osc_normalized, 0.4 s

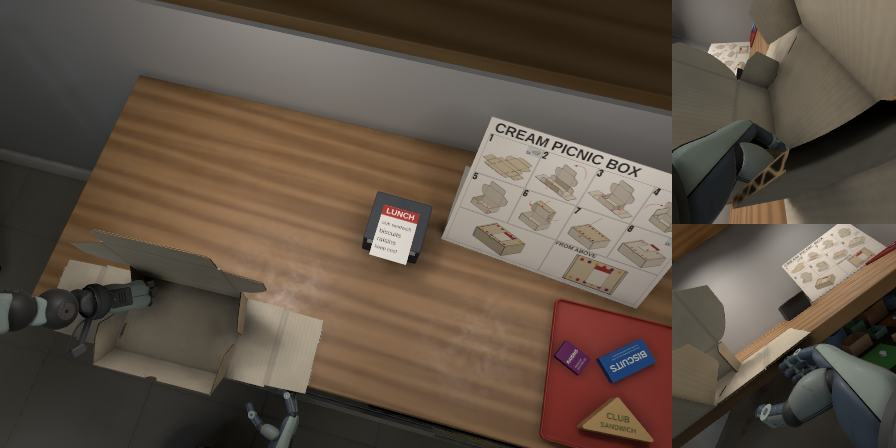R 435 -160 840, 56 83 -7, 83 -56 0, 51, tips 12 7 104, 18 71 105, 3 71 105, -10 71 102. L 543 136 875, 29 14 -95, -47 88 -1, 0, tips 12 -31 104, 17 -40 103, 3 -41 103, -10 -41 101. Base. Camera 406 -318 1952, 35 11 -93, 30 -95 0

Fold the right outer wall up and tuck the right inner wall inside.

[-0.001, 0.006, 0.275, -0.200, -0.202, 0.106, -0.39, 0.000, -0.007, 0.000, 0.000, 0.010, 0.000, 0.000, 0.012, 0.000, 0.000, 0.012, 0.000, 0.001, -0.002, 0.006, 0.000, 0.000, 0.000, 1.00, 0.000, 0.000, 0.000, 0.000, 0.000, 0.000, 0.000, 0.000, 0.000, 0.000, 0.000, 0.000, 0.000, 0.000, 0.000]
